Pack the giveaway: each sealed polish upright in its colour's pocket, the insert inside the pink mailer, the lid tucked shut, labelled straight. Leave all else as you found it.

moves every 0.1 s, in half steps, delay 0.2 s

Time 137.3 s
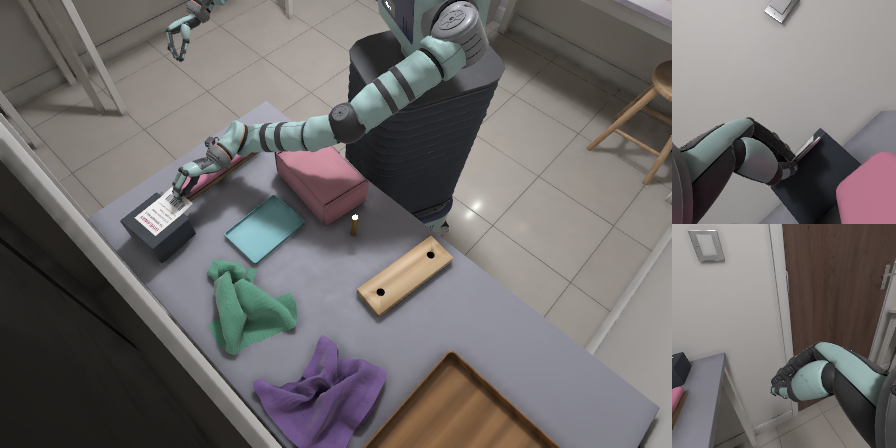C559 R397709501505563423400500494000t513537605i518545606m503542606e467699591 L410728400453567442543575551000t513466604i517454605m504452606e510690426

hold
L501490496500500502500
L499474496497500504500
L497460493495500505500
L499454494493500505500
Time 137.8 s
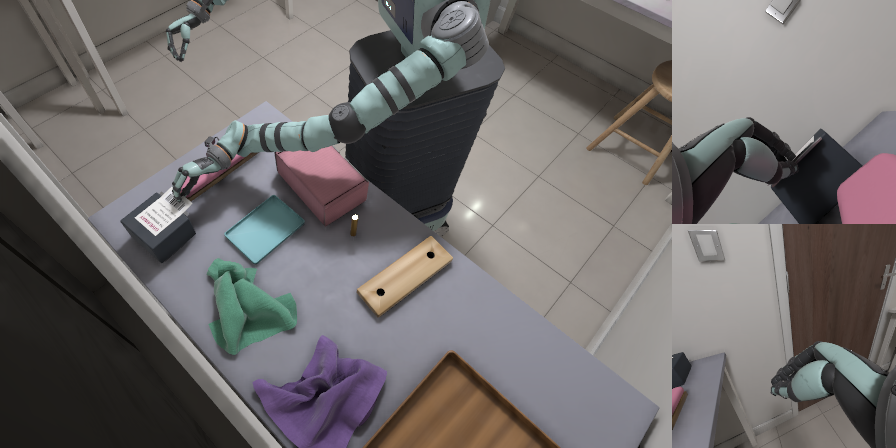C559 R397709501505563423400500494000t513537605i518545606m503542606e467699591 L410727400452566442541575551000t512465604i518455604m504454605e510689425

L501450494493500507500
L499450494493500507500
L501448496490500508500
L502442498488500510500
L505442515488504512500m500503499e500484488
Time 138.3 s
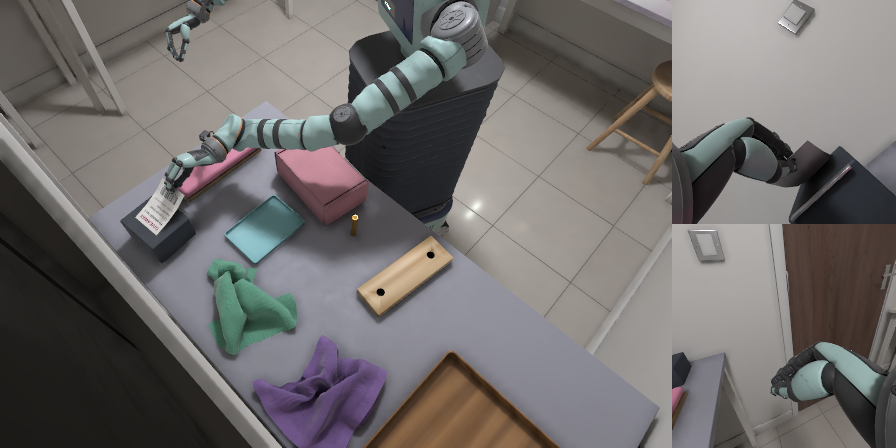C559 R397709501505563423400500494000t513537605i518545606m503542606e467699591 L408716398450560438538580547000t513464604i518455604m504455605e510687422

L510448543488510512500e503488486
L515464570490516510500e506502491
L518484589495520507500e507512497
L517496601497522506500e504516503
L517500605497524506500e500516508
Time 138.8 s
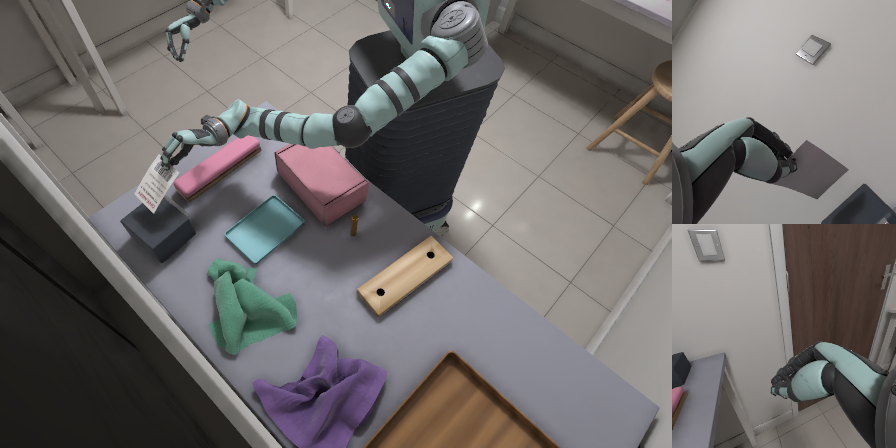C559 R397709501505563423400500494000t513537605i518545606m503542606e467699591 L409703406440548436533588535000t512464603i518455604m504455605e512684418

L517500605497524504500e498514512
L519498603497524504500e497510516
L519498603497524504500e494510519
L519498605497526504500e492510523
L517500603497526506500e489510524
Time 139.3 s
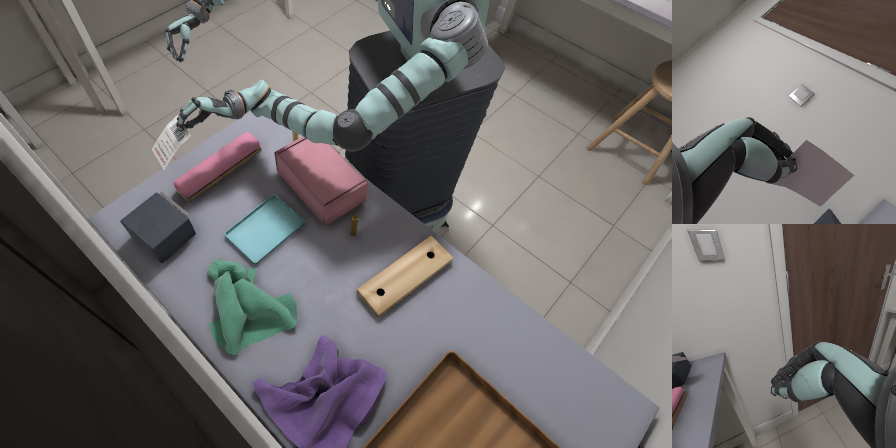C559 R397709501505563423400500494000t513537605i518545606m503542606e467699591 L414703438424543451536590524000t512464603i518455604m504455605e513689420

L517498603499524506500e486506530
L517498601499524504500e484504532
L518496599497524504500e483504534
L516498588497522504500e486502532
L512496567500516502500e487500526
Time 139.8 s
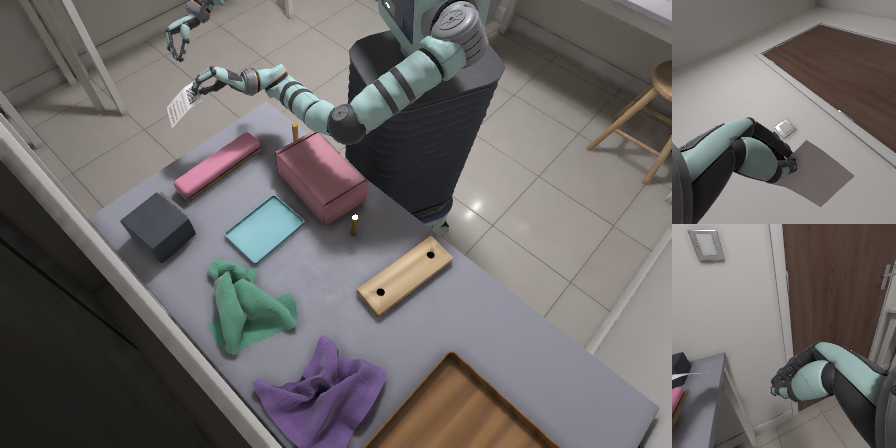C559 R397709501505563423400500494000t513537605i518545606m503542606e467699591 L417703464414539467537592515000t512464603i518455604m504455605e510690426

L509496540500510502500
L505498515
hold
hold
hold
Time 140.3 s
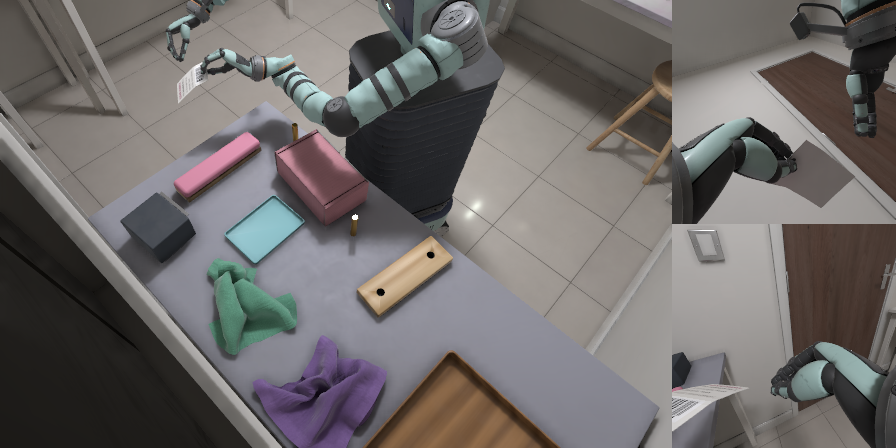C559 R397709501505563423400500494000t513537605i518545606m503542606e467699591 L419703481410537478536593509000t512464603i518455604m504455605e508691432

hold
hold
L503496496
Lt501493497i499507497
hold
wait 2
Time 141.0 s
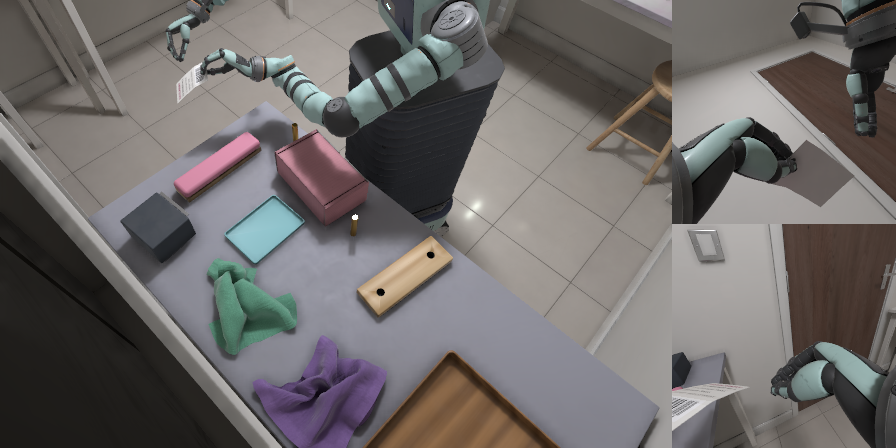C559 R397709501505563423400500494000t513537605i518545606m503542606e467699591 L419703480410537478536593509000t512464603i517455604m504455605e508691431

hold
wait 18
B496502505
B486507518
B474513533
L515490495 B463519547
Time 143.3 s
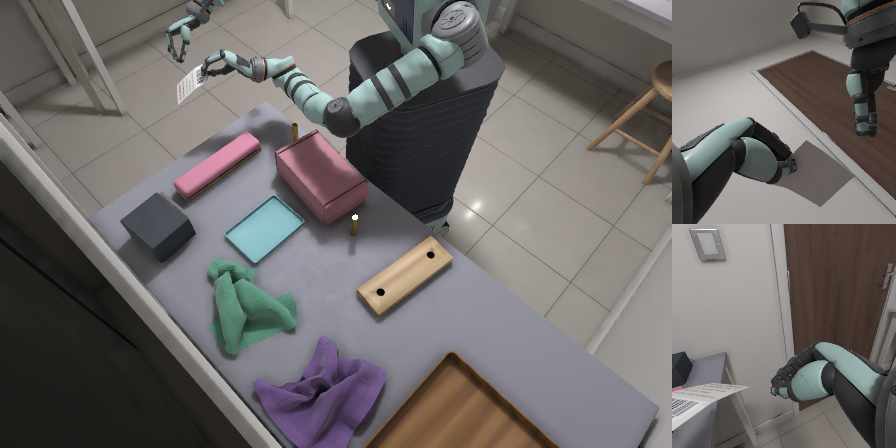C559 R399710498507563423400501491000t513537605i518545606m503542606e468699588 L421704477411538476537593510000t512464603i517456604m504455605e513691430

B454523557
B448525564
B446525567
B447524566
B451523561
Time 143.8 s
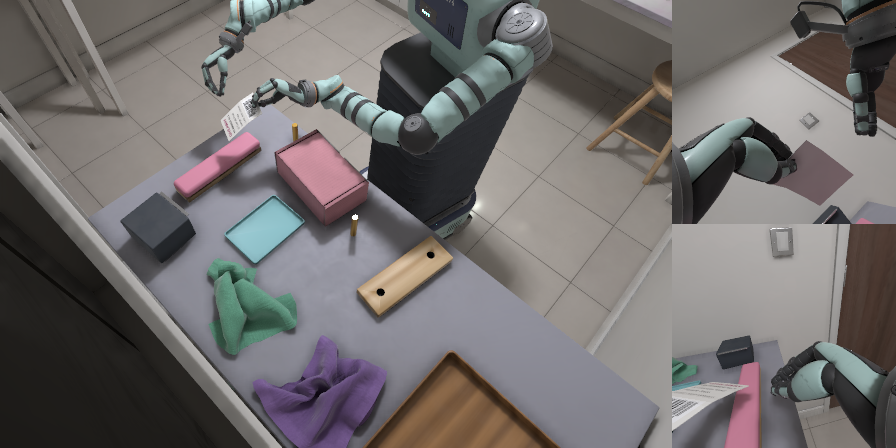C559 R433708465521563426404500472000t513537605i518545606m503542606e480699570 L459703449417537459533593517000t512464603i517456604m504455605e550691421

B459520551
B469515539
B481510525
B492504510
hold
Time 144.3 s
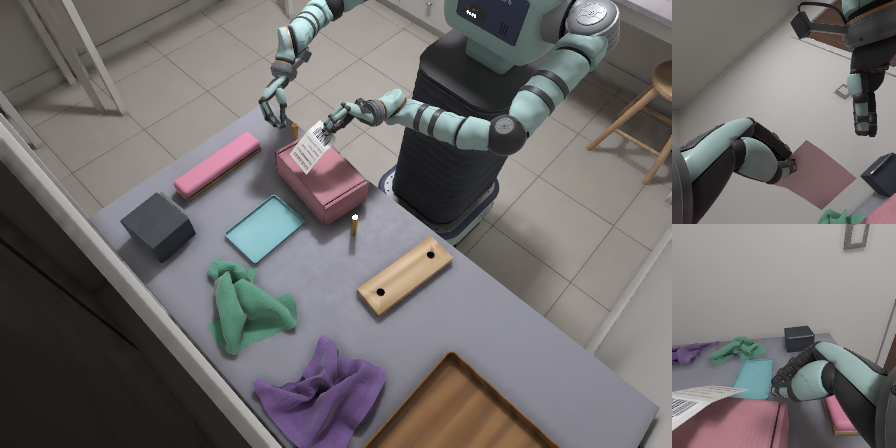C559 R472708440535563431411500454000t513537605i518545606m503542606e498699550 L500702429426537444529593523000t512464603i517456604m504455605e598691420

hold
hold
hold
hold
hold
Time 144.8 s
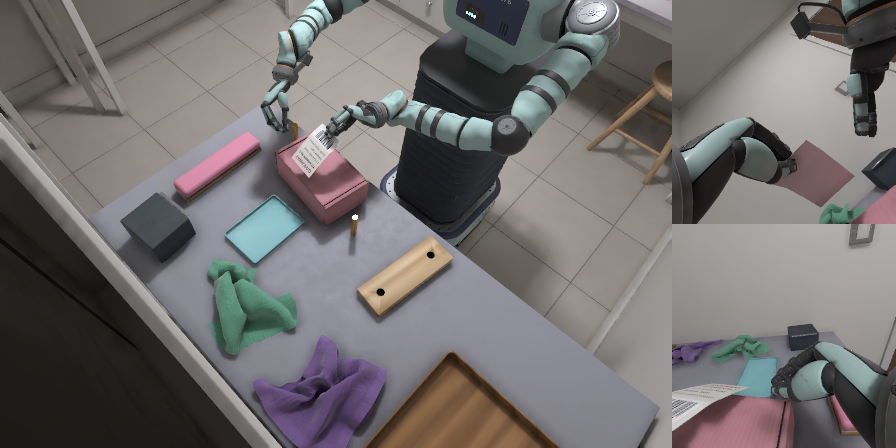C559 R472709439536563431411500454000t513537605i518545606m503542606e499699549 L500703429427537443530593523000t512464603i517456604m504455605e602691420

hold
hold
hold
hold
hold
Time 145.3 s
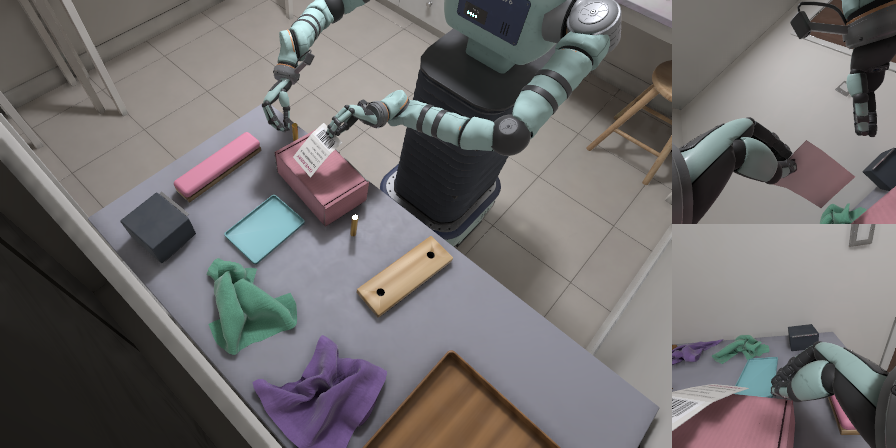C559 R472709439536563431411500454000t513537605i518545606m503542606e499699549 L501703429427537443529593523000t512464603i517456604m504455605e602691420

Lt501494498
hold
hold
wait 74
L502506500
L502518500500498500500
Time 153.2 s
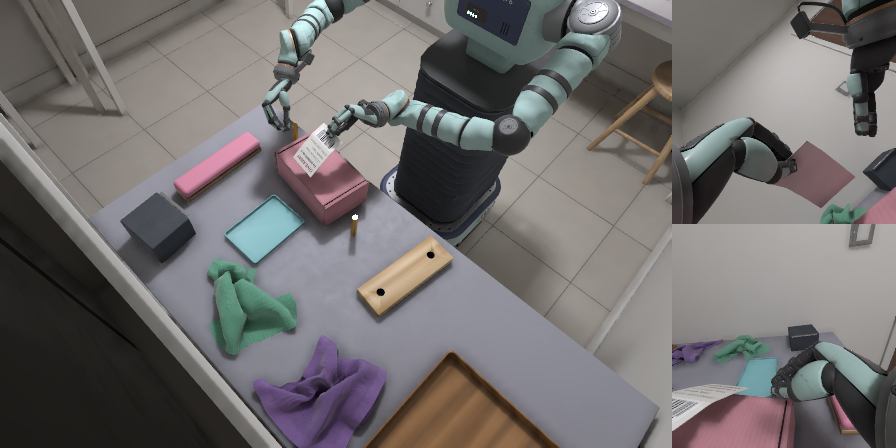C559 R472709439536563431411500454000t513537605i518545606m503542606e499699549 L501703429427537443529593523000t512465603i517456604m504455605e602691420

L502522502498496500500
L502520502
L502518500500498500500
L502516500
L502514500
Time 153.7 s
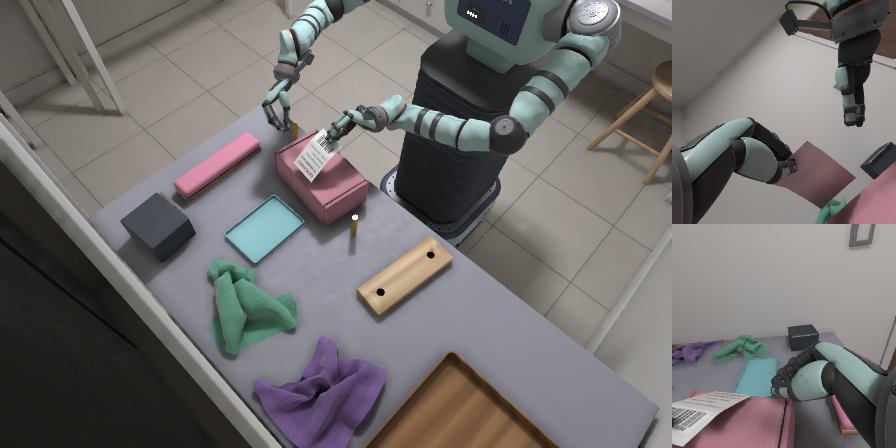C559 R472709439536563431411500454000t513537605i518545606m503542606e499699549 L500708429428537441529593523000t512465603i517456604m504455605e601694423

L502512500
L506508503500500498500
L509506504
L511508504502500498500
L511512506503500496500e500502502
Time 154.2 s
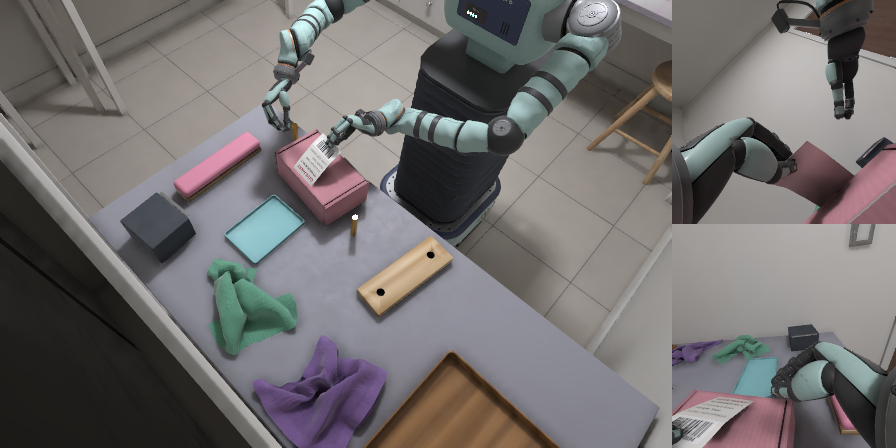C559 R472709439536563431411500454000t513537605i518545606m503542606e499699549 L501713429429538441530593523000t512465603i517456604m504455605e601696425

L511514506503500496500e500502502
R504498499 L509514506503500496500
R515506485 L507516505503500496500
R526514468 L507516503503500496500
R534520458 L508516501503500496500
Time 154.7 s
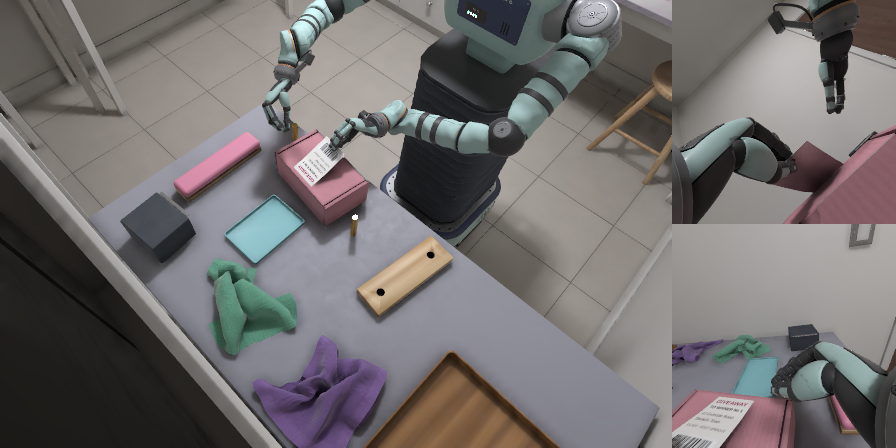C559 R473709439536563431411500454000t513537605i518545606m503542606e500699549 L503717431430541442533591525000t512465603i517456604m504455605e602698425

R538522452 L506516501503500496500
R538522450 L504514501502500498500
R538524452 L502508502502500498500
R532524461 L502502502
R526526472
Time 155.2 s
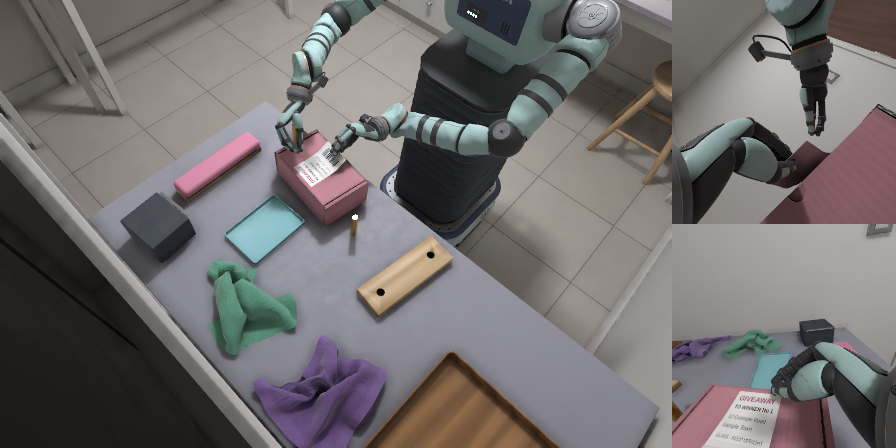C559 R482716426536563431412500453000t513537605i518545606m503542606e504704540 L504722431431545443535590527000t512465603i517456604m504455605e603700426

R517526483 L502498500
R512524490
R505520495
R502514498
R504514501i499497499
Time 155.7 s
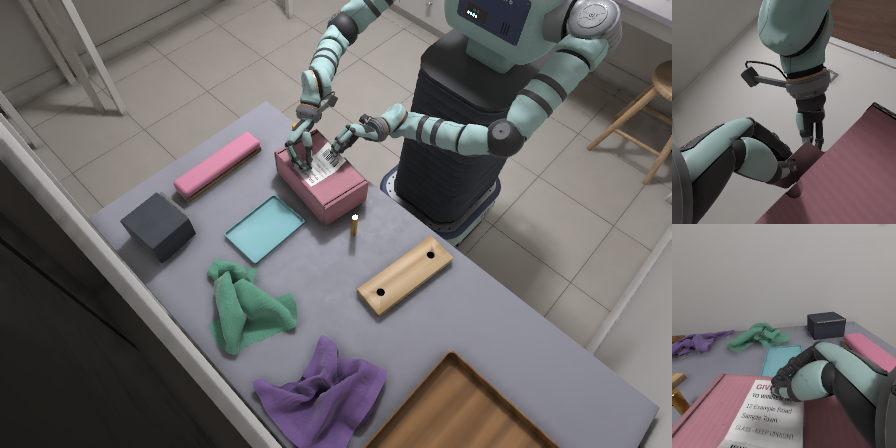C559 R486723420536563431411500453000t513537605i518545606m503541605e509707533 L503723431431545443536589528000t512465603i517456604m504455605e603700426

hold
Rt500504498
Ri500497499
hold
hold
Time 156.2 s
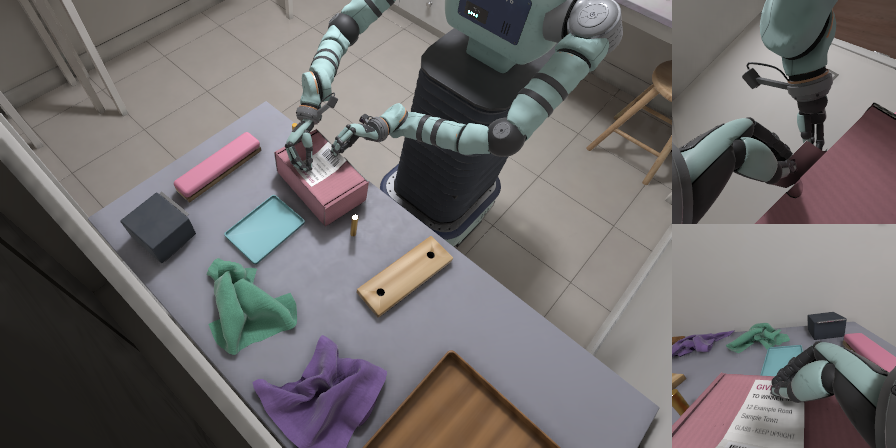C559 R486724420536563431411499454000t513537604i517545605m503541604e509707533 L504723432431545443536589528000t512465603i517456604m504455605e603700427

L500494498505500495500t500497499i500503499m500502499
L500492498509500487500t499500500i500501500m500501500
L498492498514500482500t500501500i500499500m500499500e497480485
L499490496516500481500
L499490496516500479500i500499500m500499500
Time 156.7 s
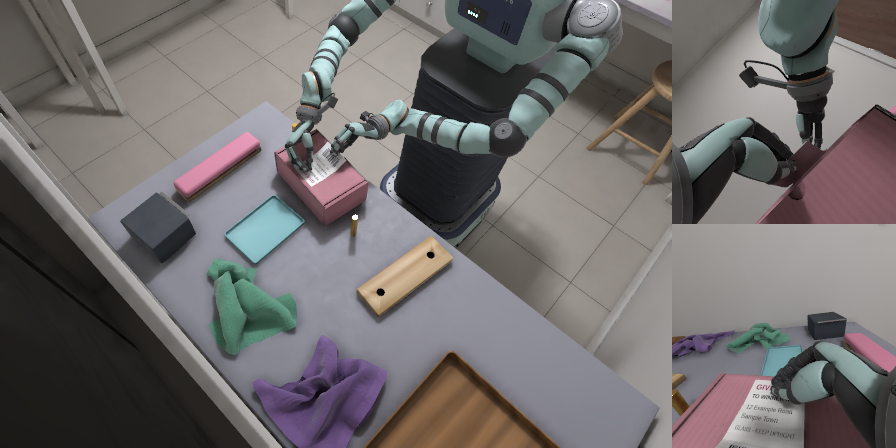C559 R486724420536563431411499454000t513537604i518545605m503541604e509707533 L504722431434552445541585532000t512465604i517455604m504455605e603699425

L496490497517500477500i500500499
L496490497517500477500t499506500i500495500m500494500
L497492495516500479500t500505500i500497500m500496500
L497494495516500479500t500512500i500491501m500492500e489476492
L497494495519500477500t500508500i500496501m500497500
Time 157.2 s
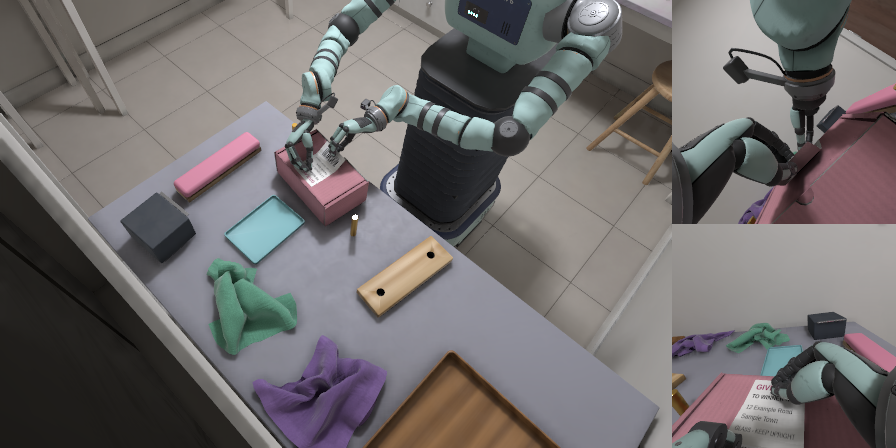C559 R486724420536563431411499454000t513537604i518545605m503541604e509707533 L503721431447572455557569544004t512468604i517452604m504451605e603694422

L495494495519500477500t500512500i501492501m500493500
L495494495516500479500i501496500m500496500
L496494497516500479500t500511500i501494500m500494500
L496494497516500479500i500497500m500497500
Rm500501501 L498496498514500482500t500508500i500496500m500496500e485478501
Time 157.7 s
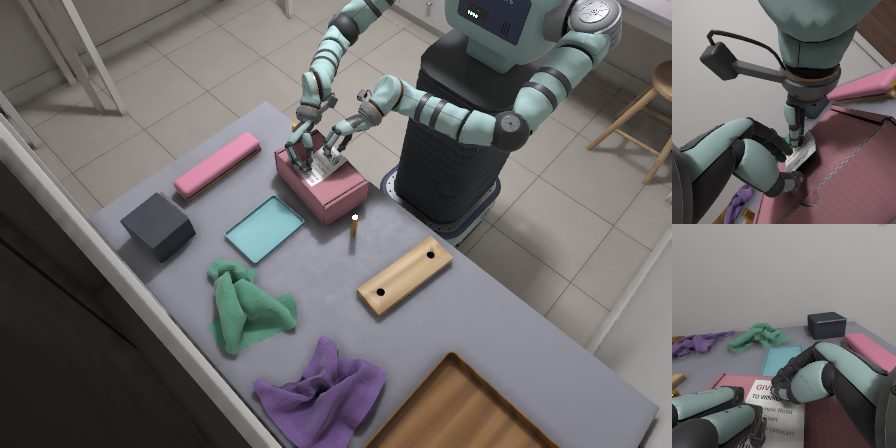C559 R486724420536563431411499454000t513537604i518545605m504540604e509707533 L502721430464588468569548554024t513480604i518443605m504443605e600689420

L500496498511500486500t500500501
L507496503t500496501
L516496511503500496500
L520496514t500497500
L520496512
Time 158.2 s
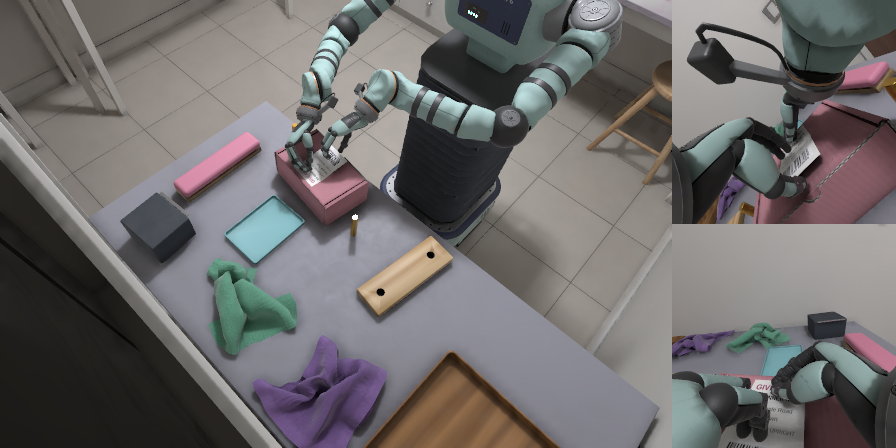C559 R486724420536563431411500454000t513537604i518545605m504540603e509707533 L503721431476594477575533558034t513485605i518439605m504439605e598685420

L513496509
hold
hold
hold
hold
